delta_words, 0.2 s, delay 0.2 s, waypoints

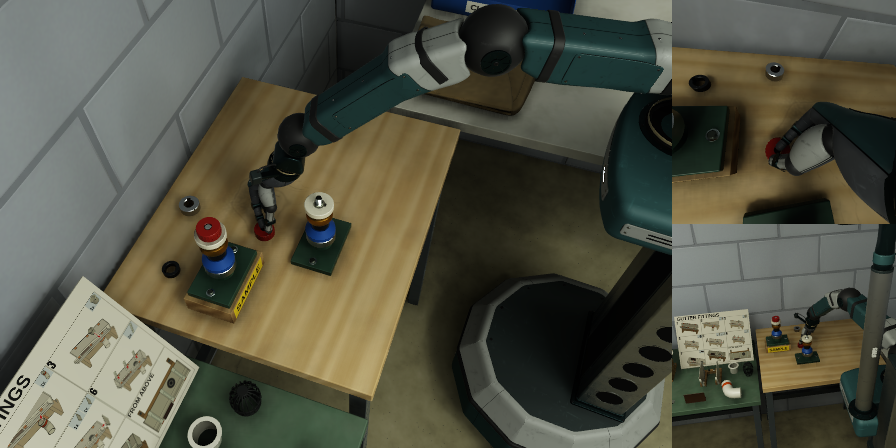R -158 997 695, -3 86 -51, -57 41 71, 2, tips 15 33 125, 16 57 125, 6 43 74. Camera 1031, -1 82 57, 100 2 0

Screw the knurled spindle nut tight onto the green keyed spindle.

R left 28 away 24 cw 2 open 1t499500500i499505501m500500500
